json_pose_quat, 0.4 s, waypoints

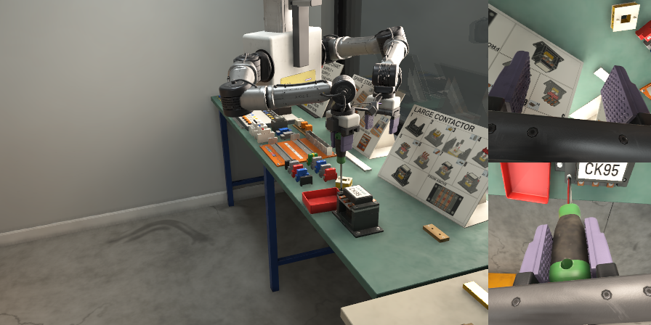R 575 -309 257, 0 0 -100, 99 -16 0, 31. L 573 -106 258, 1 -6 -100, -99 -13 0, 75. Base. Camera 1372 -1295 763, -73 55 -40, 63 78 -7
{"right": {"position": [0.575, -0.309, 0.257], "rotation": [0.000, 0.762, 0.647, -0.001], "gripper": 0.031}, "left": {"position": [0.573, -0.106, 0.258], "rotation": [0.018, 0.751, -0.660, 0.022], "gripper": 0.075}, "base": [0.000, 0.000, 0.000]}

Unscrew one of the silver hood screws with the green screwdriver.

{"right": {"position": [0.577, -0.309, 0.253], "rotation": [-0.001, 0.423, 0.906, 0.000], "gripper": 0.000}}
